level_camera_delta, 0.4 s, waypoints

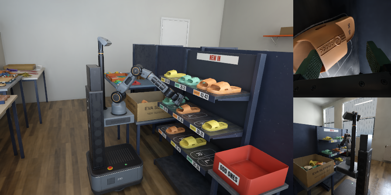R 348 511 1631, 76 57 31, 53 -82 22, 90. Base. Camera 1375, 1 27 96, 100 -3 0

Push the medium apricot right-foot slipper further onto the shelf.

R459487483500499499500 B500500500
